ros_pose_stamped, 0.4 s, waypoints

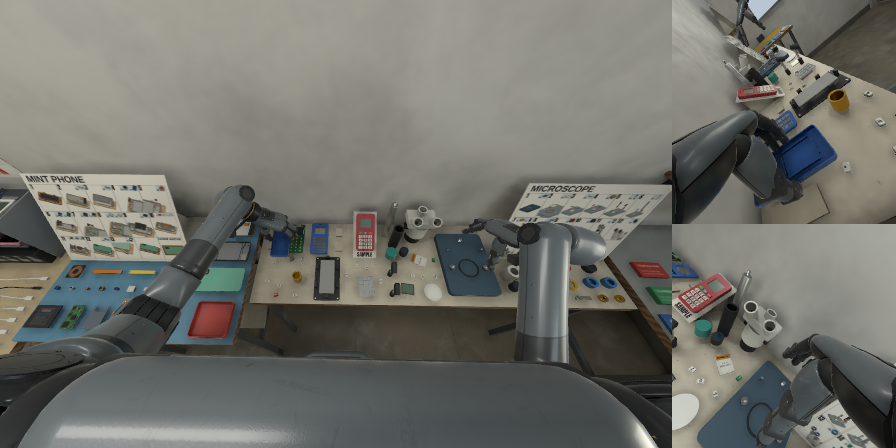R 439 -411 182, 0 1 -100, 98 20 0, 96, tips 17 -13 122, 29 106 123, 6 107 125, -18 107 121. L 525 205 69, 1 -2 -100, -5 100 -2, 57, tips 17 -10 124, 27 -83 125, 6 -83 125, -13 -42 57. Base. Camera 121 2 757, 56 1 -83, 2 -100 0
right_pose: {position: {x: 0.4391, y: -0.4111, z: 0.1824}, orientation: {x: -0.632, y: -0.775, z: -0.004, w: 0.003}}
right_gripper: {position: 0.0960}
right_thumb: {thumb_x: 0.0169, thumb_y: -0.0126, thumb_z: 0.1220}
right_index: {index_x: 0.0291, index_y: 0.1060, index_z: 0.1235}
right_middle: {middle_x: 0.0056, middle_y: 0.1069, middle_z: 0.1246}
right_ring: {ring_x: -0.0180, ring_y: 0.1068, ring_z: 0.1211}
left_pose: {position: {x: 0.5253, y: 0.2050, z: 0.0693}, orientation: {x: -0.023, y: 1.000, z: -0.012, w: 0.005}}
left_gripper: {position: 0.0570}
left_thumb: {thumb_x: 0.0166, thumb_y: -0.0097, thumb_z: 0.1237}
left_index: {index_x: 0.0269, index_y: -0.0831, index_z: 0.1250}
left_middle: {middle_x: 0.0056, middle_y: -0.0834, middle_z: 0.1245}
left_ring: {ring_x: -0.0135, ring_y: -0.0420, ring_z: 0.0567}
base: {forward: 0.0000, left: 0.0000, turn_left: 0.000}

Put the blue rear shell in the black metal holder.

right_pose: {position: {x: 0.4394, y: -0.4114, z: 0.1821}, orientation: {x: -0.632, y: -0.775, z: -0.003, w: 0.003}}
left_pose: {position: {x: 0.4374, y: 0.0845, z: 0.0800}, orientation: {x: -0.008, y: 1.000, z: -0.013, w: 0.003}}
left_gripper: {position: 0.0425}
left_thumb: {thumb_x: 0.0176, thumb_y: -0.0249, thumb_z: 0.1226}
left_index: {index_x: 0.0259, index_y: -0.0750, index_z: 0.1247}
left_middle: {middle_x: 0.0056, middle_y: -0.0754, middle_z: 0.1234}
left_ring: {ring_x: -0.0133, ring_y: -0.0417, ring_z: 0.0568}
base: {forward: 0.0001, left: 0.0000, turn_left: 0.000}
